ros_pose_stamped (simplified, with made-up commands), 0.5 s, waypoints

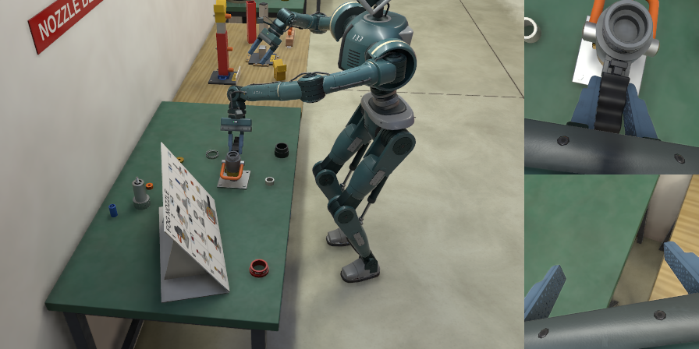R 440 -296 231, 65 17 -74, 26 -97 1, 110. L 611 215 90, 14 50 -85, 96 -28 -1, 25. Base. Camera 783 1747 1114, -14 -79 -59, -98 18 -1
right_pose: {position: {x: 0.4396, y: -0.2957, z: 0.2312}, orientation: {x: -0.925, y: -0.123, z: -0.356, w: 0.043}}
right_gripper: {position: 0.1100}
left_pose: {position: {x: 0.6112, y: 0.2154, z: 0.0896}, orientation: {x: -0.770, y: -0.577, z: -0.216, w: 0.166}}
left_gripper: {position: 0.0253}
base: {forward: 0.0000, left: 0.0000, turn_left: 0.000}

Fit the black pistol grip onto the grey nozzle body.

right_pose: {position: {x: 0.4405, y: -0.2954, z: 0.2313}, orientation: {x: -0.926, y: -0.123, z: -0.355, w: 0.043}}
left_pose: {position: {x: 0.6113, y: 0.2145, z: 0.0485}, orientation: {x: -0.776, y: -0.580, z: -0.198, w: 0.148}}
left_gripper: {position: 0.0013}
base: {forward: 0.0001, left: -0.0002, turn_left: 0.001}
